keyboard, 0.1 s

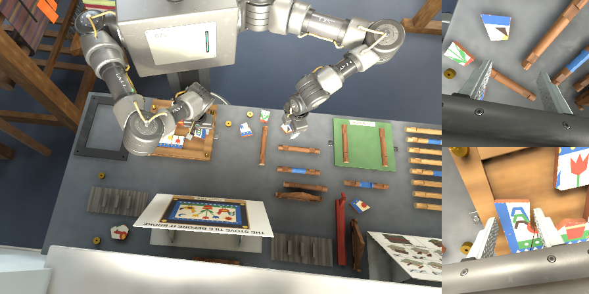R -79 1133 497, 0 100 0, -100 0 10, 53. L 276 1057 477, 0 100 0, 28 0 -96, 67. Base. Camera 1179, 1 94 35, 100 -1 0

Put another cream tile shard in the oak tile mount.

R> a12 r11 s14 e5 z25
